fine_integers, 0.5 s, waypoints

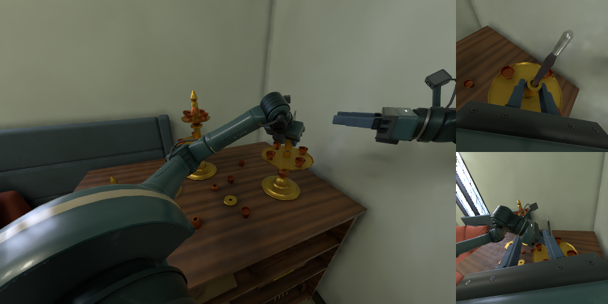R 562 167 341, -13 99 -8, 99 13 0, 44. L 599 306 220, 72 6 -69, 10 -100 1, 29. Base. Head 49 27. Camera 90 69 443, 59 67 -46, 75 -66 0
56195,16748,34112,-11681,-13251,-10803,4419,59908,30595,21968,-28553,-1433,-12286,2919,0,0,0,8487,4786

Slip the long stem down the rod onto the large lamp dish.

56168,16765,34091,-11680,-13249,-10802,4419,59902,30625,21086,-28493,-1613,-12232,0,2,1,-3,8485,4786
